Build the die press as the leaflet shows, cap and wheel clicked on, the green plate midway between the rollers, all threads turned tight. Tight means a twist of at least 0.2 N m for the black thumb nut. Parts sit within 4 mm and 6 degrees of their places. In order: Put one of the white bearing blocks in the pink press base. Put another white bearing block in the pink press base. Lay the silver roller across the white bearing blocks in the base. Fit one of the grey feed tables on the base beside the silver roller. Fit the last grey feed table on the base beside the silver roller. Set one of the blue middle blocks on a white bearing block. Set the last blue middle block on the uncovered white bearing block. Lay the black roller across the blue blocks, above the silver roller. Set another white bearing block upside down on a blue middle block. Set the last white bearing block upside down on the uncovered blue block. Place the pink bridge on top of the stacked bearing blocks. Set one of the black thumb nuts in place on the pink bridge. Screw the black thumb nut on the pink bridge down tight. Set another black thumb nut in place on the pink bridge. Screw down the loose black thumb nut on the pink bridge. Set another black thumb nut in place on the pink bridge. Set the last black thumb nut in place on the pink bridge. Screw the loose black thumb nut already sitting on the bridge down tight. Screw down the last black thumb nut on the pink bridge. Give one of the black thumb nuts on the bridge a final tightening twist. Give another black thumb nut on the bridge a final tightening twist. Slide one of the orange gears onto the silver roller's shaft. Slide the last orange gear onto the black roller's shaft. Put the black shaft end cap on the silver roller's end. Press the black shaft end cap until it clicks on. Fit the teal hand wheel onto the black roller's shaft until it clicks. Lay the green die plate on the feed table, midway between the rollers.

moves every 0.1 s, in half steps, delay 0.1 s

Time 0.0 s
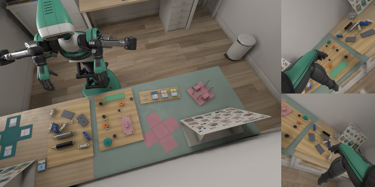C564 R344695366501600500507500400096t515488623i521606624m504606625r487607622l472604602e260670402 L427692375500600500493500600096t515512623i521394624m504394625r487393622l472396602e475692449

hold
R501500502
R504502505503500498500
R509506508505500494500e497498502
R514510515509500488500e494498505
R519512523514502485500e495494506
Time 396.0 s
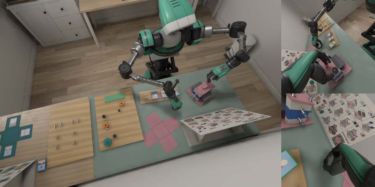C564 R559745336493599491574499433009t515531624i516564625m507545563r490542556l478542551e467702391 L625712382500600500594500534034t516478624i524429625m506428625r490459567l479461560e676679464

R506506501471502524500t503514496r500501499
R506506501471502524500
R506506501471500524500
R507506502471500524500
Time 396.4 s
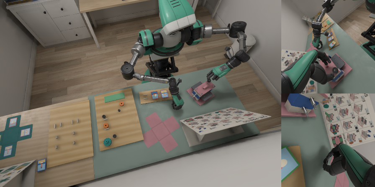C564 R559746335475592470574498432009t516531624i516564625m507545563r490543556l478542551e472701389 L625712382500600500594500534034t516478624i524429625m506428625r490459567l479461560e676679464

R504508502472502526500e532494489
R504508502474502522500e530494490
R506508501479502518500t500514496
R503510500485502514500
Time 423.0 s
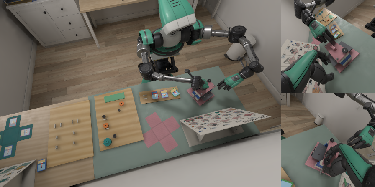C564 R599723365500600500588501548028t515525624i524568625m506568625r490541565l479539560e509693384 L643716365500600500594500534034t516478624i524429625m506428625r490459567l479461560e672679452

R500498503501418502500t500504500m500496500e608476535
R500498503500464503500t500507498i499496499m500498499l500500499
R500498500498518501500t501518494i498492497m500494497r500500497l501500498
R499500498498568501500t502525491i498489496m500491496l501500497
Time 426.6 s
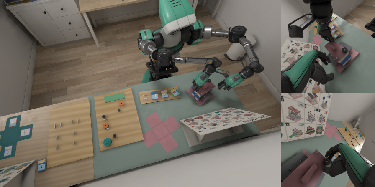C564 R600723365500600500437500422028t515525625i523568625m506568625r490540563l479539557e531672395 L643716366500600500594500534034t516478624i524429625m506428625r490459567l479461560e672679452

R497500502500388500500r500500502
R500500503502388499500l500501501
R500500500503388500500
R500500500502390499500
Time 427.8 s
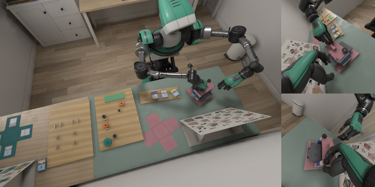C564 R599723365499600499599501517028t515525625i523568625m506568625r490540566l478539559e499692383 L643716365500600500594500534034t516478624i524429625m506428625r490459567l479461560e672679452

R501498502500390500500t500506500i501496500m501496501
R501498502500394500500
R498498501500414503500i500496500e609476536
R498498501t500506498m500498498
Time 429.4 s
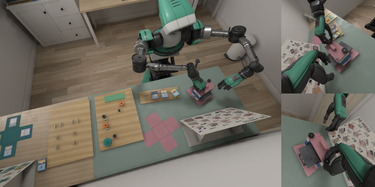C564 R599723365500600500583500444017t516532624i524562624m506564624r490541557l478541552e494674387 L643716366500600500594500534034t516478624i524429625m506428625r490459567l479461560e672679452

R500498497500608500500t501518494i498492498l500501499
R500498497498612501500t501516494i498493498m500492497
R500498497498612501500t501515495i498494498m500493497r500501499e600478528
R499498498500610500500t501514496i499495499m500494498
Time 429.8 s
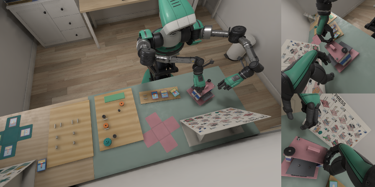C564 R600723365500600500518500402017t516531624i524562625m506564625r490542556l478542551e510664392 L643716366500600500594500534034t516478624i524429625m506428625r490459567l479461560e672679452

R499496498499610498500t501516495e595532514
R500496500500610500500t501517495e594566505
R500498500500608500500t501514496m500495498
R498498501500576500500t501506499i500498499m500497499
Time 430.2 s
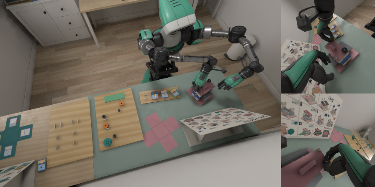C564 R600723365501600500441500419018t515530624i524562625m507564625r490543556l478542551e530670395 L643716366500600500594500534034t516478624i524429625m506428625r490459567l479461560e672679452

R498496501500536500500t501499500i500501500m500500499e529508516
Rt501499500i500502500m500501500
Rt501498500i500502500m500502500
Rt501498500i500503500m500502500
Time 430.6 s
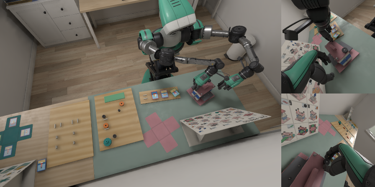C564 R600723365500600500416500445020t514529624i524563625m507565625r490543556l478542551e539674398 L643716365500600500594500534034t516478624i524429625m506428625r490459567l479461560e672679451

Rt500498500i500503500m500502500
hold
Ri500502500m500501500r500500503l501498502
Rt500499500m500501500r500499504l500499503
Rr500498507l501498506
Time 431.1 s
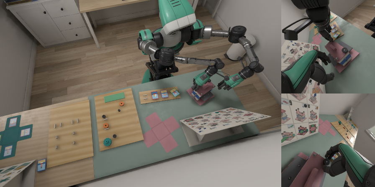C564 R600723365500600500416500445026t515526624i524567625m507567625r490543556l478542551e539674398 L643716365500600500594500534034t516478624i524429625m506428625r490459567l479461560e672679452

R500500500500498500500i500501500r500499504l500499503
R498502501501464502500r500500504
R498502501501418502500r500500502l500500502e435490466
R497500500500394500500e408480463
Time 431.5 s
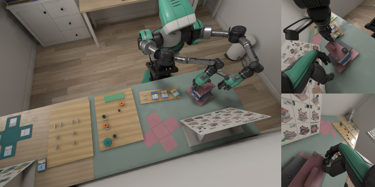C564 R600723365500600500423500437028t515525624i524568625m507568625r490541562l478540556e536673397 L643716365500600500594500534034t516478624i524429625m506428625r490459567l479461560e672679452

R497500500502390499500r500500502
R498498501502388499500r500500502l500500502
R500500503502388499500
R500500503502388499500r500499501
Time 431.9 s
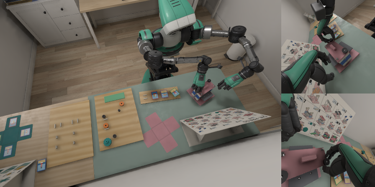C564 R600723365500600500493500400028t515525624i524568625m507568625r490541565l478540558e516671390 L643716366500600500594500534034t516478624i524429625m506428625r490459567l479461560e672679452

R500500500502388499500l501499501e413534483
R499500498502390499500
R500500500502394499500
R500500500502396499500
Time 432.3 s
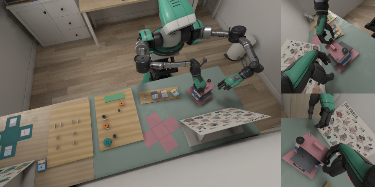C564 R599723365499600500569501428028t515525624i524568625m507568625r490540566l479539560e497678386 L643716365500600500594500534034t516478624i524429625m506428625r490459567l479461560e672679452

R500498497502398499500
R500500497502398499500e516548491
R500500500502394499500
R500498500502392499500
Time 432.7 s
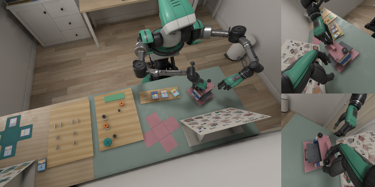C564 R599723365499600499600501495028t515525624i524568625m507568625r490540566l479539560e495688384 L643716365500600500594500534034t516478624i524429625m506428625r490459567l479461560e672679452

R500498500502390499500e591512502
R500500500500390500500t500505500i500497500m500496500
R500498500500394500500
R501500502501410502500t500505500i500496500m500496500e615476537
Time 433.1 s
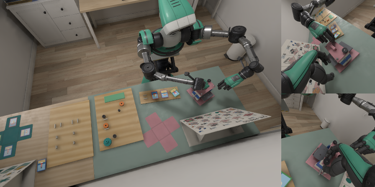C564 R599723365500600500572500569027t515526624i524568625m507567625r490540566l479539560e513693384 L643716365500600500594500534034t516478624i524429625m506428625r490459567l479461560e672679452

Rt500501499i500501500m499500500
R500498500497506502500t501515496i499495499m499495498r500500498l500501498
R497500500498558501500t502524492i498491497m499491496r500500497l501500497
R498500501500594500500t502524492m500490496
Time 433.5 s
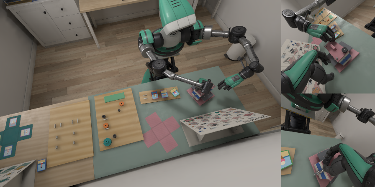C564 R600723365500600500544500590021t516529624i524565625m506564625r490540566l479539559e526690388 L643717365500600500594500534034t516478624i524429625m506428625r490459567l479461560e672680451

R500498503500610500500t503524491i499490497m500490496r500500497l501500497e376496480
R500498503500612500500t503524491r500500497
R500500503499608498500i499489497m499489496l500500497
R500500503499606498500t503522492i498490497m499490496r500500497l500500498e436448510
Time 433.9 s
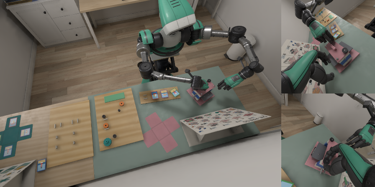C564 R599723365499600500593501536017t515531624i524564625m506563624r491540562l480539556e503689383 L643716365500600500594500534034t516478624i524429625m506428625r490459567l479461560e672679451

R501500502499604498500t503520493i498491498m500491497l500500498
R501500502499602498500t503517494i498493498m500493497r500500497l500501498
R501500502499600498500t503515495m500494498r499501498
R501500502500600500500t503513496i499494498m500494498e534438519
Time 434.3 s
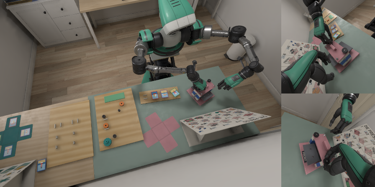C564 R599723365499600500592501461017t514531624i523564625m506563625r491540559l479539553e493678386 L643716366500600500594500534034t516478624i524429625m506428625r490459567l479461560e672679452

R502500499498604501500r499501499l500501499
R502500499498608501500r500501499e577450523
R502498499498612501500t502515496l500501499
R502498499497612502500t502516495r500501499l500501499e604472530
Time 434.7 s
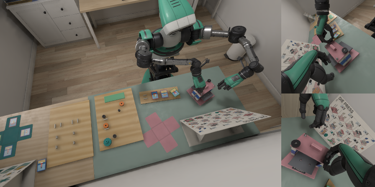C564 R599723365500600501549501413018t515531624i523564625m506563625r490541558l479541552e504666390 L643716365500600500594500534034t516478624i524429625m506428625r490459567l479461560e672679451

R500498497497612502500r500501499
R500496497496612501500e598532515
R502496499497610500500r500502499e595566504
R500498497498610501500t503514496r500501500
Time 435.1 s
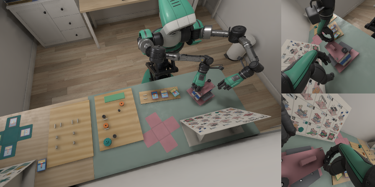C564 R600723366501600500460501408018t515531624i523564625m506563625r490542556l478542551e524666395 L643716366500600500594500534034t516478624i524429625m506428625r490459567l479461560e672679452

R499496498498582501500t502506499i500498500m500497499
R500496500498540501500t501500500i500501500m500501500r500499500e534508519
Rt500499500i500501500r500499500
Rt500498500i500502500m500501500
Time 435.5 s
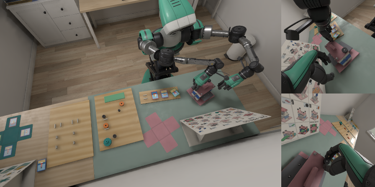C564 R600723365500600500418501443019t515530624i523564625m506563625r490543556l478542551e538674398 L643716365500600500594500534034t516478624i524429625m506428625r490459567l479461560e672679451

R499498498500502500500t500498500i500502500m500502500
Rt501498500i500502500m500503500
Ri500500499
Ri500499500
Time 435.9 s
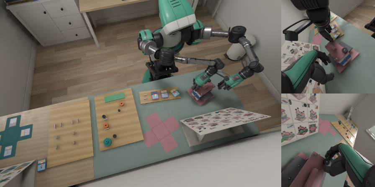C564 R600723365500600500416500446025t514527624i523567625m506566625r490542556l478542551e539674398 L643716366500600500594500534034t516478624i524429625m506428625r490459567l479461560e672679451

Rt500499500i500501500m500501500r500499502l500499501
Rm500501500r500499506l501498505
R500498503500498500500m500501500r500499506l500499504
R498500501500470500500i500501501l500499503
R500500500500432500500r500500502l501498503e443492470
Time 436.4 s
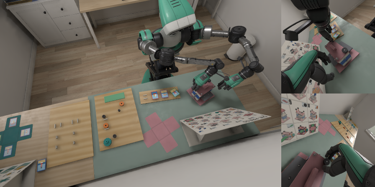C564 R600723365500600500416500445027t515526624i523568625m506568625r490541561l479540555e539674398 L643716365500600500594500534034t516478624i524429625m506428625r490459567l479461560e672680451

R499498498500410500500r500500502l501498503
R497498500500406500500e418478473
R498500501500404500500r500500502
R498500501503404500500r500500502l500501501
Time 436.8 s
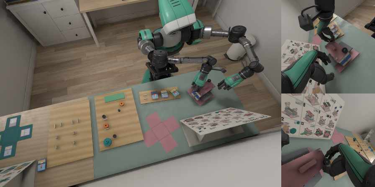C564 R600723365500600500461500408028t515525624i524568626m506568625r490540564l479538558e524671392 L643716365500600500594500534034t516478624i524429625m506428625r490459567l479461560e672679452

R498500501503404500500
R498500501502404499500l500501501
R498500501502404499500
R498500501502404499500l500500501e433536487
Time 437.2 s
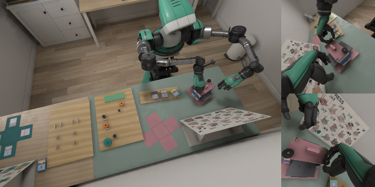C564 R600723365499600501523501403028t515525624i523568626m506568625r490540566l479539559e506673387 L643716365500600500594500534034t516478624i524429625m506428625r490459567l479461560e672679452

R500500500502404499500
R502500499502404499500t500502500i500498500m500499500
R500500497502404499500t500505500i500495500m500495500
R499500498502406499500t500505500e501546492
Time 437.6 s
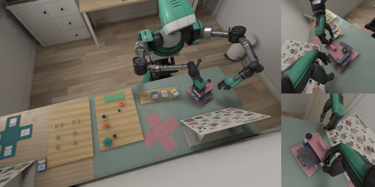C564 R599723365499600500587501450027t515526624i523568626m506568625r490540566l479539560e494682385 L643716365500600500594500534034t516478624i524429625m506428625r490459567l479461560e672680452

R499500498500436497500t500502500i500498500m500499500
R500500500500480497500t501510497i499495498m500497498r500500499l500500499
R498500501500532500500t501519494i499491497m500493497r500500497l501500497
R498500501501574502500t502519494i499490497m500493497
